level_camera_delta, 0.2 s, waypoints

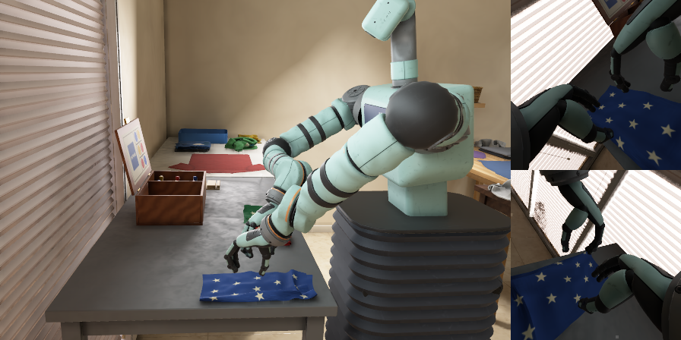R 25 407 872, 3 98 -20, -90 -6 -43, 44, tips 13 11 104, 18 68 105, 3 68 105. L -1 407 788, -2 98 21, 96 7 -27, 44, tips 13 -11 104, 18 -68 106, 3 -67 106. Base. Camera 478, 1 24 97, 100 -3 0

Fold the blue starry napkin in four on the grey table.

R490502502499513498501t500500500i500499500m500500500 L510502504501488498501t500500500i500501500m500500500 B500500500
